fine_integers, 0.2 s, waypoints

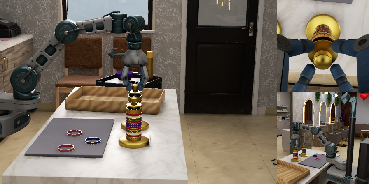R 679 37 1072, 0 0 -100, 57 83 0, 47, tips 0 -33 158, 33 0 158, 0 33 157, -33 0 157. Base. Camera 983 -1840 1494, -15 96 -23, 99 15 0
67862,3721,107236,9281,29976,-42,4691,0,-3306,15755,3279,0,15756,0,3285,15746,-3285,0,15711,0,0,0

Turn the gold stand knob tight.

67943,3679,107225,1758,31409,12,4747,0,-3299,15758,3321,0,15747,0,3295,15741,-3372,0,15715,-5,0,2
